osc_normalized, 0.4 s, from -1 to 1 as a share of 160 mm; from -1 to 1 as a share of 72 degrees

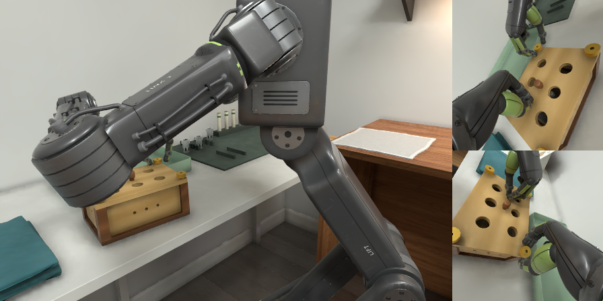R 373 -54 881, 0 0 -100, 85 53 0, 31, tips 14 24 124, 24 70 126, 6 70 125, -10 41 63, -22 40 57. L 418 100 880, 0 -1 -100, -27 96 -1, 0, tips 13 -43 123, 18 -50 125, 4 -48 124, -10 -43 56, -22 -41 51. Base. Camera -26 768 1192, 22 -92 -31, -97 -22 -3

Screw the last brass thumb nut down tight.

[0.000, -0.005, 0.008, 0.002, -0.002, 0.373, 0.35, 0.000, 0.000, 0.000, 0.000, 0.000, 0.000, 0.000, 0.000, 0.000, 0.000, 0.000, 0.010, 0.006, -0.003, 0.009, 0.000, 0.000, 0.000, 0.000, 0.000, 0.000, 1.00, 0.000, 0.000, 0.000, 0.000, 0.000, 0.000, 0.000, 0.000, 0.000, 0.000, 0.000, 0.000, 0.000, 0.000, 0.000, 0.000, 0.000, 0.000]
